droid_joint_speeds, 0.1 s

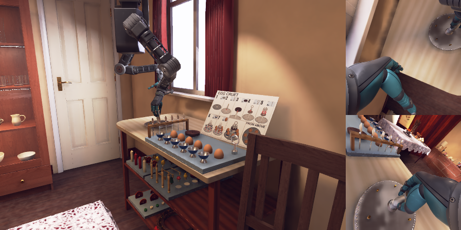R joints 42 12 -112 94 61 -98 -141, 166 -68 80, 0 0 -100, -50 -87 0, 16, tips 14 27 124, 24 58 125, 7 58 125, -10 41 61. L joints -39 19 -7 138 9 -104 12, 143 241 203, -69 11 -71, -71 5 70, 96, tips 15 12 123, 21 -106 124, 4 -106 125, -13 -107 122. Torso joints 635. Base. Camera 163 -1738 436, 7 98 -21, 100 -7 -1

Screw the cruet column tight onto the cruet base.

[-0.21, 0.45, 0.55, 0.07, 0.44, 0.59, 1.15, 0.99, 0.000, 0.000, 0.000, 0.000, 0.000, 0.000, 0.000, 0.000, 0.000, 0.000, 0.005, -0.013, -0.01, 0.00, 0.01, 0.02, 0.00, -0.02, 0.00, 0.00, 0.000, 0.000, 0.000, 0.000, 0.000, 0.000, 0.000, 0.000, 0.000, 0.000, 0.000, 0.000, -0.006, 0.000, 0.000, 0.00]
